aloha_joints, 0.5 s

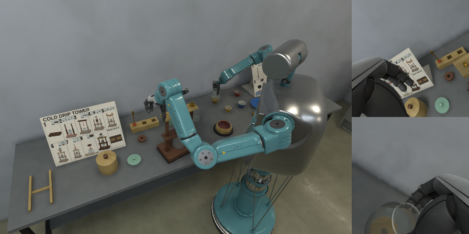R joints 93 79 -120 112 37 -71 113, 411 -494 138, 0 0 -100, 51 -86 0, 51, tips 15 12 125, 21 77 126, 4 79 125. L joints 78 36 -28 89 62 -102 7, 562 256 448, 0 0 -100, -90 43 0, 74, tips 15 -2 124, 21 -91 126, 4 -91 125. Torso joints 351. Base. Camera 222 960 1104, 25 -71 -65, -94 -35 2
[1.366, 0.620, -0.496, 1.553, 1.079, -1.788, 0.114, 0.77, 0.015, -0.002, 0.124, 0.021, -0.091, 0.126, 0.004, -0.091, 0.125, 1.628, 1.380, -2.086, 1.955, 0.648, -1.234, 1.970, 0.53, 0.015, 0.012, 0.125, 0.021, 0.077, 0.126, 0.004, 0.079, 0.125, 0.351, 0.000, 0.000, 0.000]

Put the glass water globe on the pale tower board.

[1.366, 0.620, -0.496, 1.554, 1.080, -1.788, 0.114, 0.78, 0.015, -0.002, 0.124, 0.021, -0.091, 0.126, 0.004, -0.091, 0.125, 1.724, 1.308, -1.962, 2.150, 0.738, -1.417, 1.835, 0.38, 0.016, 0.026, 0.123, 0.020, 0.068, 0.124, 0.004, 0.073, 0.124, 0.351, 0.000, 0.000, 0.000]
